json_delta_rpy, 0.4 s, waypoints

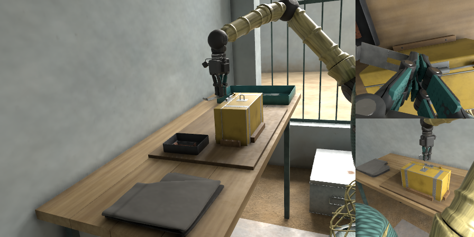R 717 -193 220, 1 0 -100, -81 -58 -1, 1. Base. Camera 885 1210 529, 3 -96 -28, -100 0 -10

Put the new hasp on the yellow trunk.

{"arm": {"position": {"x": -52.9, "y": 11.7, "z": 29.5}, "rotation": {"roll": 0.3, "pitch": 0.2, "yaw": -29.4}, "grip": 0.00}}
